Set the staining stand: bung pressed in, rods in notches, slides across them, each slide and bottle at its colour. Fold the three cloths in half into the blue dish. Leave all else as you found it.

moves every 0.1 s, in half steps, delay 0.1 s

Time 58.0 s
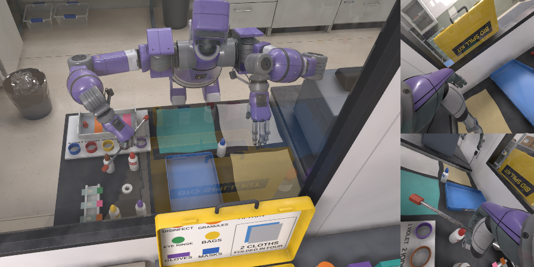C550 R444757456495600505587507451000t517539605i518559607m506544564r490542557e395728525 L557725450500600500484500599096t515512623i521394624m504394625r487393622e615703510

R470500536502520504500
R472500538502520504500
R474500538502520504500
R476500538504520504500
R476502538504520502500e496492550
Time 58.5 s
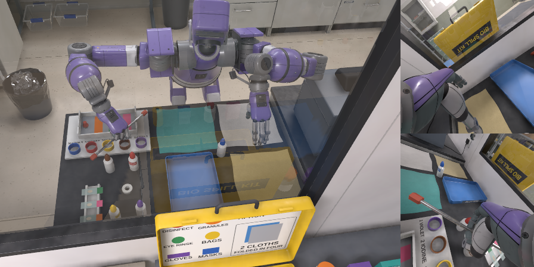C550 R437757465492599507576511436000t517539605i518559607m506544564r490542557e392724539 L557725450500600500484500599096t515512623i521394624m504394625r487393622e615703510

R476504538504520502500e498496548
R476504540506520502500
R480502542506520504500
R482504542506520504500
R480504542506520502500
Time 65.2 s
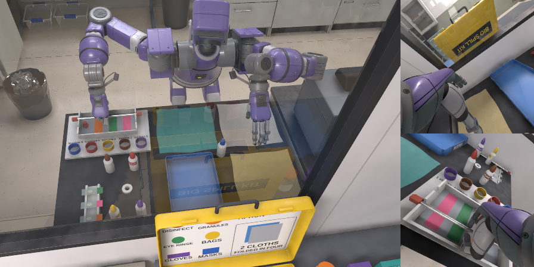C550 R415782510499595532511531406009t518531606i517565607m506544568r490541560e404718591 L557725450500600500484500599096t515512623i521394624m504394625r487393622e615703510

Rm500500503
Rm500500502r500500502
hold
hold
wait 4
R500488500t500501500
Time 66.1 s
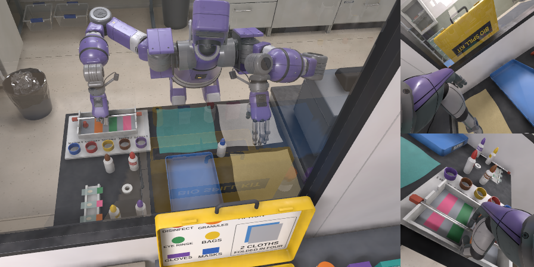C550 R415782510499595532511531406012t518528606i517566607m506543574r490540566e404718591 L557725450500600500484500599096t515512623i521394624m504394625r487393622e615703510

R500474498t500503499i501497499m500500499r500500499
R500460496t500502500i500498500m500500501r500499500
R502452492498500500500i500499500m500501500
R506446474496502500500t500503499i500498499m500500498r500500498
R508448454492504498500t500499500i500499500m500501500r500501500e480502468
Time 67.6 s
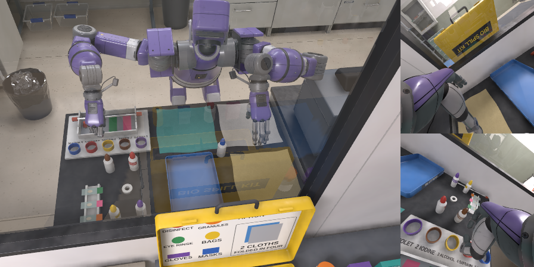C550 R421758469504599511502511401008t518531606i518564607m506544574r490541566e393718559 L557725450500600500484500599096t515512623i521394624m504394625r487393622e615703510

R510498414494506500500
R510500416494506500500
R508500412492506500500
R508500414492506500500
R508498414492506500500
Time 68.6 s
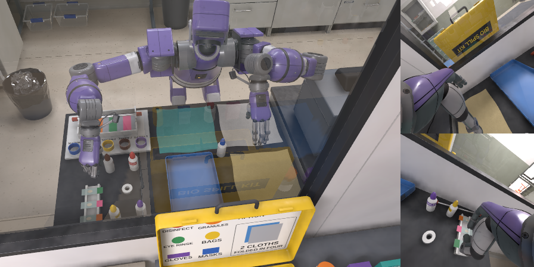C550 R426757424506600501491501400008t518531606i518564607m506544574r490541566e399732516 L557725450500600500484500599096t515512623i521394624m504394625r487393622e615703510

R508500416492506500500
R508498414492506500500
R508498412492506502500
R508500414492506502500
R506502414494506500500
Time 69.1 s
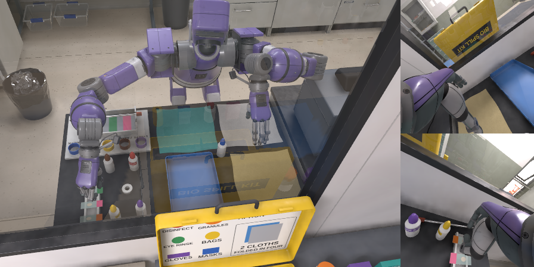C550 R429757401506600495486496401008t518531606i518564607m506544574r490541566e411735498 L557725450500600500484500599096t515512623i521394624m504394625r487393622e615703510

R506508414494506500500
R508524424
R506542442
R502562464
R498576484e506526498
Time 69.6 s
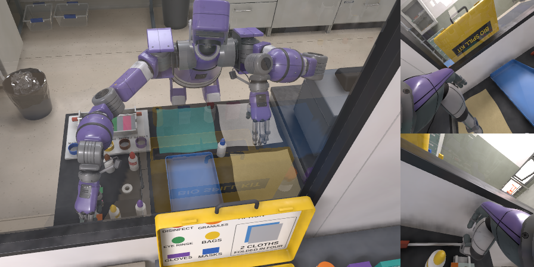C550 R431764382507600493483494402008t518531606i518564607m506544574r490541566e428734483 L557725450500600500484500599096t515512623i521394624m504394625r487393622e615703510

R498574496498500502500e492528508
R498564500
R500548500
R498534500
R498518500
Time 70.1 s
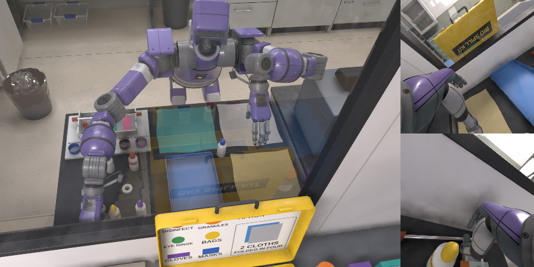C550 R431780381506600492483493402008t518531606i518564607m506544574r490541566e428740484 L557725450500600500484500599096t515512623i521394624m504394625r487393622e615703510

hold
R500500500
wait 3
R500504500
R500508500
R500512500
R500512498
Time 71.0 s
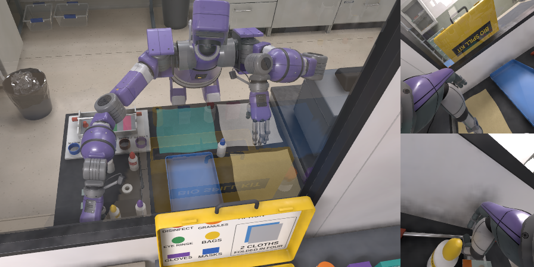C550 R431782381506600492483493402008t518531606i518564607m506544574r490541566e428742484 L557725450500600500484500599096t515512623i521394624m504394625r487393622e615703510

R500512498502500500500
R500512500
R500512500
R500512500
R500512500
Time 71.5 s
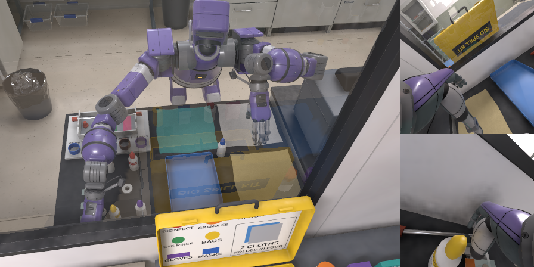C550 R431785381506600493483494402008t518531606i518564607m506544574r490541566e429743483 L557725450500600500484500599096t515512623i521394624m504394625r487393622e615703510

R500512500
R500512500502500500500
R500512500
R500512500
R500510500
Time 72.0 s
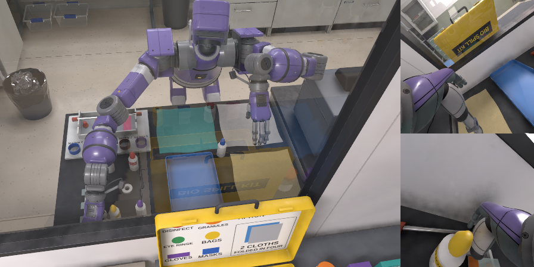C550 R431788381506600494483495402008t518531606i518564607m506544574r490541566e430744483 L557725450500600500484500599096t515512623i521394624m504394625r487393622e615703510

R500508500
hold
hold
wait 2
R500502500
hold
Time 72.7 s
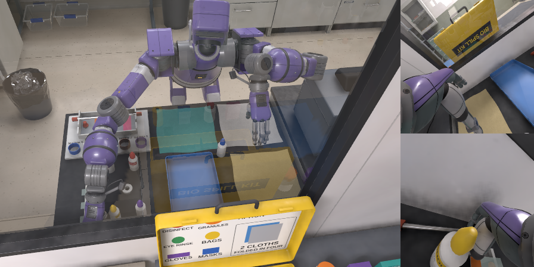C550 R431790381506600494483495402008t518531606i518564607m506544574r490541566e431744483 L557725450500600500484500599096t515512623i521394624m504394625r487393622e615703510

R500504500
hold
R500504500
hold
R500504500
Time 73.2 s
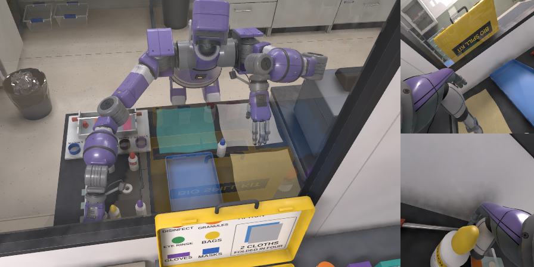C550 R431791381506600494483495402008t518531606i518564607m506544574r490541566e431745483 L557725450500600500484500599096t515512623i521394624m504394625r487393622e615703510

hold
R500502500
R500502500
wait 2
Rt500505500i500496500
hold
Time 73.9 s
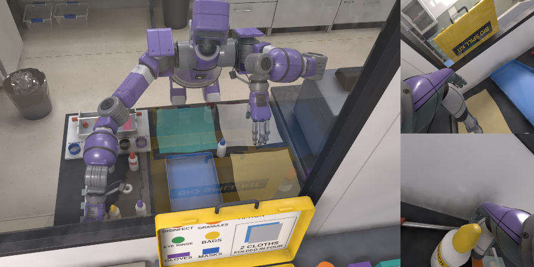C550 R431791381506600494483495402008t518531606i518564607m506544574r490541566e431745483 L557725450500600500484500599096t515512623i521394624m504394625r487393622e615703510

Ri501495500
Ri501495500
Ri501495500
Rt500497500i499500500
Rt500500499i500499499m500500499r500500498
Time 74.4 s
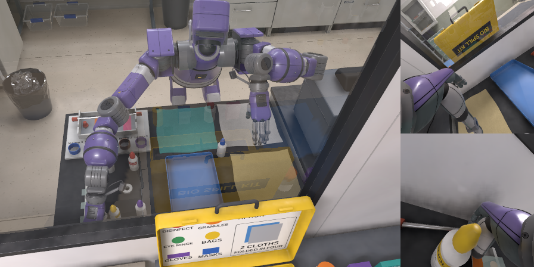C550 R431791381506600494483495402000t518535606i519557608m506544574r490541566e431745483 L557725450500600500484500599096t515512623i521394624m504394625r487393622e615703510

R500502498t500501499i500498498m500500497r500500497
Rr500500497
R500502500t500503499i500496499m500500497r500500497
R500502500m500500497r500500497
Rt501503499m500500497r500500497
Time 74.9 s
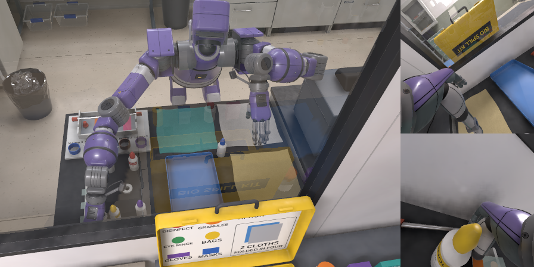C550 R431792381506600494483495402000t517535605i519556607m507544570r490541562e431745483 L557725450500600500484500599096t515512623i521394624m504394625r487393622e615703510

Rt501504499m500500497r500500497
Ri501497499m500500497r500501497
R500504500m500500497
hold
hold
R500502500
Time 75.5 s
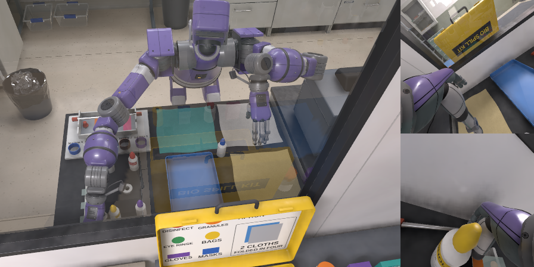C550 R431792381506600493483495402000t518536605i519555608m507544565r490542558e431745483 L557725450500600500484500599096t515512623i521394624m504394625r487393622e615703510

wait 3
R500504498
hold
hold
R500502500
hold
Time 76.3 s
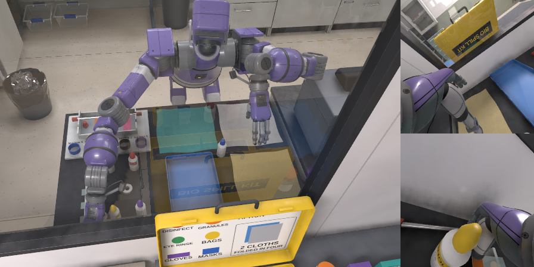C550 R431792381506600494483495402000t518536605i519555608m507544565r490542558e431745483 L557725450500600500484500599096t515512623i521394624m504394625r487393622e615703510

hold
hold
R500502500500498502500
R502502500500494502500
R504502500500490500500
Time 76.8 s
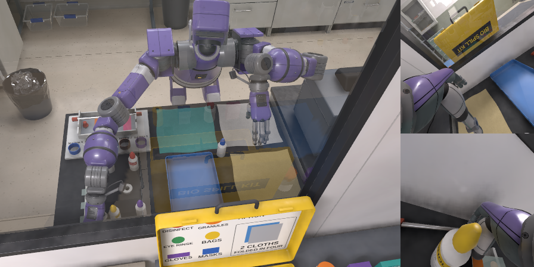C550 R431792381505600494483495402000t518536605i519555608m507544565r490542558e431745483 L557725450500600500484500599096t515512623i521394624m504394625r487393622e615703510

R506502500500486500500
R506502500500484500500
R506502500500482500500
R506502500500482500500
R508502500500482500500
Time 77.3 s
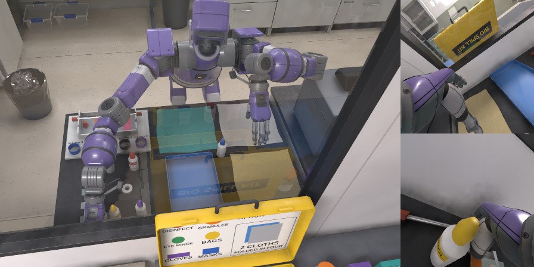C550 R431792381506600494495494400000t518536605i519555608m507544565r490542558e432745483 L557725450500600500484500599096t515512623i521394624m504394625r487393622e615703510

R508502500500482500500
R508502500500482500500
R506502500500484500500
R506502502502484500500
R506502502502482500500
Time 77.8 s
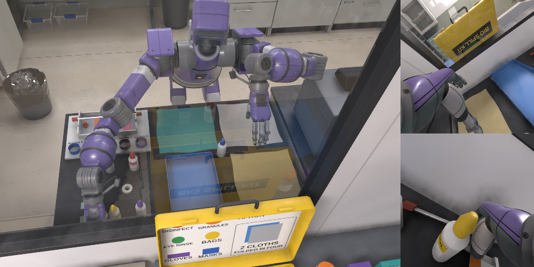C550 R433792382506600495511494401000t518536605i519555607m507544565r490542558e434744481 L557725450500600500484500599096t515512623i521394624m504394625r487393622e615703510

R506502502500482500500
R506502500500484500500
R504500500500488500500
R504502500500492500500
hold
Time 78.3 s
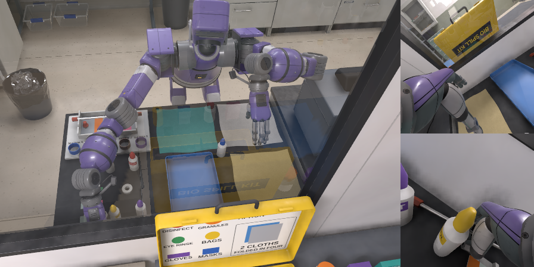C550 R434792382507600496525495403000t518537605i519555607m507544565r490542558e440740477 L557725450500600500484500599096t515512623i521394624m504394625r487393622e615703510

hold
hold
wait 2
R500494500
R500490500
R500484500
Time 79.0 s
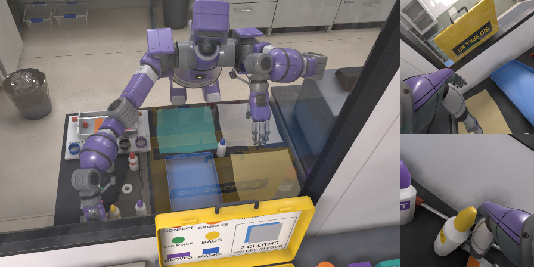C550 R435791382507600497526495404000t518536605i519555608m507544565r490542558e441740477 L557725450500600500484500599096t515512623i521394624m504394625r487393622e615703510

R500484500
R500484500
R500484500
R500488500t500503500i500496498m500501499r500501499
hold
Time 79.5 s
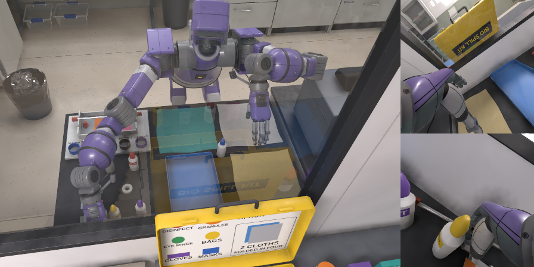C550 R435788382507600496526495404000t518536605i519555608m507544565r490542558e439739478 L557725450500600500484500599096t515512623i521394624m504394625r487393622e615703510

hold
hold
hold
hold
hold
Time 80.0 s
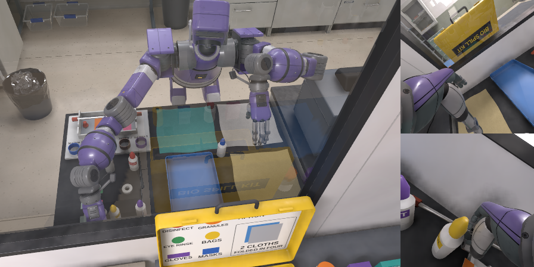C550 R435787382507600496526495404000t518536606i519555608m507545564r490543557e439739478 L557725450500600500484500599096t515512623i521394624m504394625r487393622e615703510

hold
hold
R500496500500502500500
R500492500500504500500
R498486500500506500500
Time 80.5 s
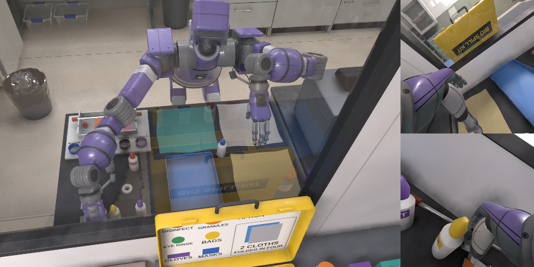C550 R435787382507600496526495404000t518536606i519555608m507545564r490543557e438739478 L557725450500600500484500599096t515512623i521394624m504394625r487393622e615703510

R498482500500508500500
R500476498500510500500
R500474498500510500500
R500466500
R500460502500504500500
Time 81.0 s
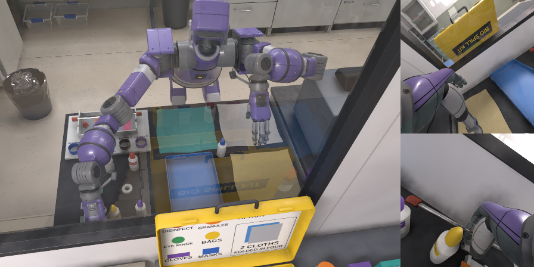C550 R434782382507600496519495402000t518536606i519555608m507545564r490543557e435739480 L557725450500600500484500599096t515512623i521394624m504394625r487393622e615703510

R500454500
R500450500500502500500
R500448500
R498448502500502500500
R500450506t501504497
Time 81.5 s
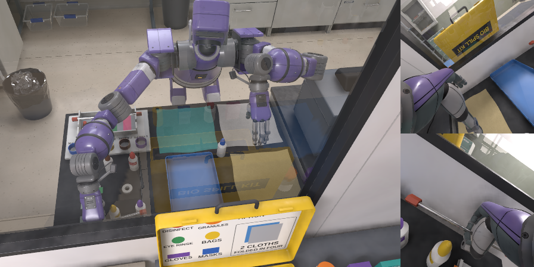C550 R434771382507600496516495401000t518536607i519555608m507545564r490543557e434735480 L557725450500600500484500599096t515512623i521394624m504394625r487393622e615703510

R498456510500502500500
R498464516502502500500
R498470522502502500500
R496476528
R494482536t500503499
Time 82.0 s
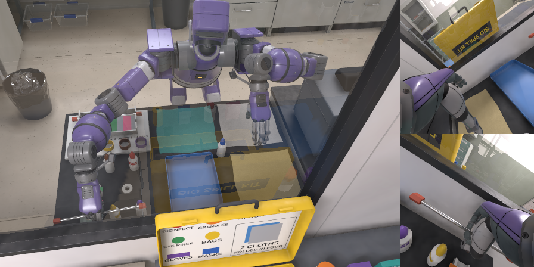C550 R434760385507600496514495401000t519537605i519555608m507545564r490543557e430732482 L557725450500600500484500599096t515512623i521394624m504394625r487393622e615703510

R494490542502502500500e452508534
R494494546e450506538
R494498550
R494498552502500498500
R494498552
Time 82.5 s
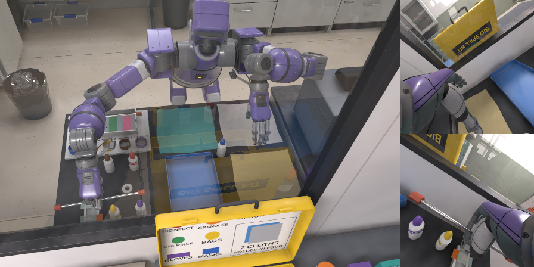C550 R432757396506600496513495401000t519537606i519555608m507545564r490543557e418734491 L557725450500600500484500599096t515512623i521394624m504394625r487393622e615703510

R494498550502500500500
R494498550504500500500
R494500550
R492498550
R492498550
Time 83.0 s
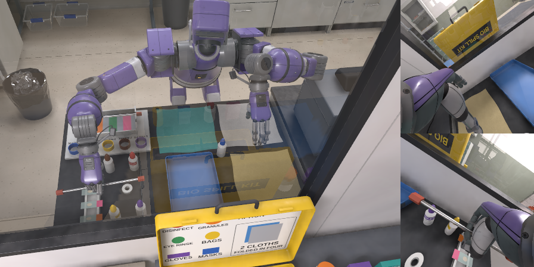C550 R431757409506600498513497401000t519537606i519555608m507545564r490543557e408736502 L557725450500600500484500599096t515512623i521394624m504394625r487393622e615703510

R494498550502502500500
R494498550
R494498552
R492498550502500500500
R492498552504500500500
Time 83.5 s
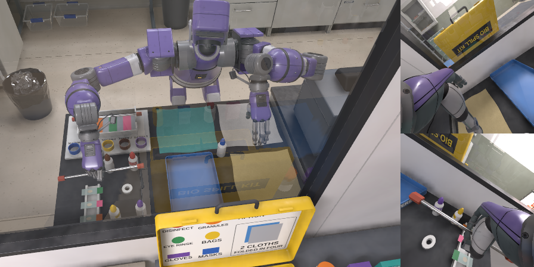C550 R429757422506600498512498401000t519537606i519555608m507545564r490543557e400734514 L557725450500600500484500599096t515512623i521394624m504394625r487393622e615703510

R494498550
R494498550
R494500550502502498500
R492500550
R494500550502500500500t499503499
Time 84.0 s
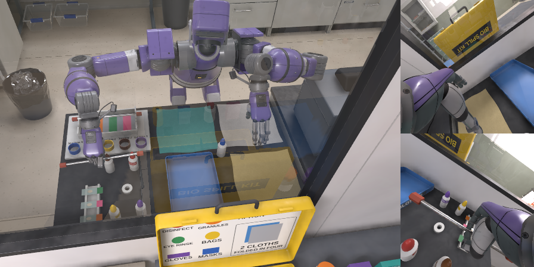C550 R427757435506600500511499401000t519537606i519555608m507545564r490543557e395729527 L557725450500600500484500599096t515512623i521394624m504394625r487393622e615703510

R494500550504500500500
R492502552504502502500
R492504550504502502500e494482548
R492504550
R494502550504500500500
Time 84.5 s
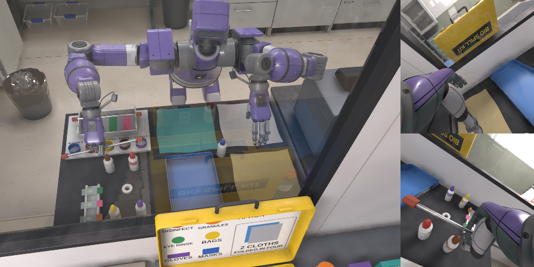C550 R425757449505600502510502400000t517536606i519555608m507545564r490543557e392723540 L557725450500600500484500599096t515512623i521394624m504394625r487393622e615703510

R494504550
R492504550504500502500
R492504550504502502500
R494504550504502502500
R492504550504500502500
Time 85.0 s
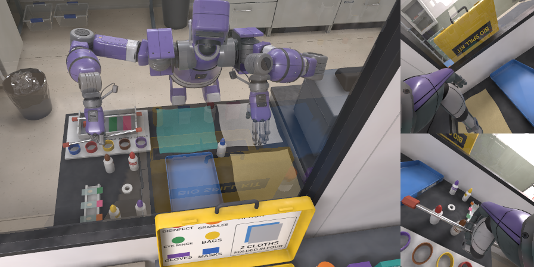C550 R423759462504600505509504400000t517536606i519555608m507545564r490543557e393717553 L557725450500600500484500599096t515512623i521394624m504394625r487393622e615703510

R492504550504500502500
R492502550504502500500
R492502550504502500500e512494550
R492504552504500502500
R494504550504500502500
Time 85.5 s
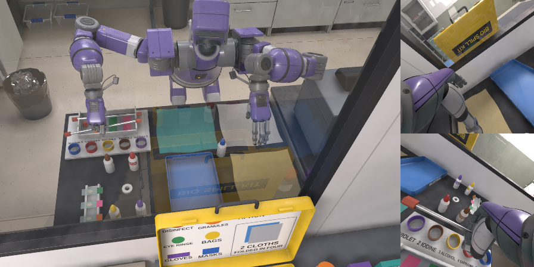C550 R421760475502600508508507401000t517536606i519555608m507545564r490543557e395713567 L557725450500600500484500599096t515512623i521394624m504394625r487393622e615703510

R494504550504502502500
R494504550504502502500
R492504548
R492508546504500500500
R494514542504500500500
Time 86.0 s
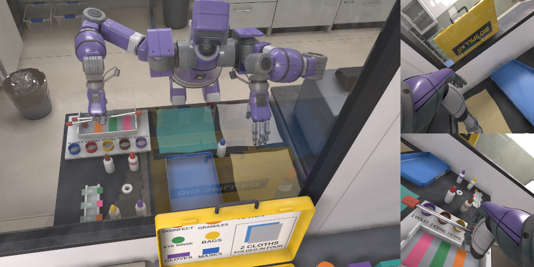C550 R419761488501599510507510401000t517536606i519555608m507545564r490543557e400711580 L557725450500600500484500599096t515512623i521394624m504394625r487393622e615703510

R496520534504500502500
R496526526e510508522
R496532516
R498536510
R500534506
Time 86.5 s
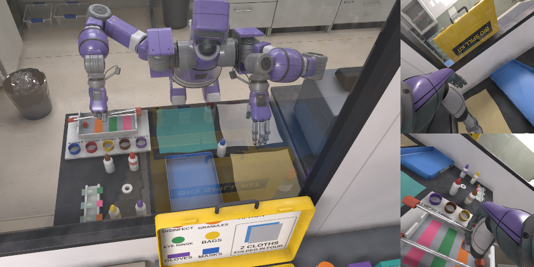C550 R418767496500599512507512401000t517536606i519555608m507545564r490543557e404712588 L557725450500600500484500599096t515512623i521394624m504394625r487393622e615703510

R500530504
R500526504
R500522504
R500516502
R500510500
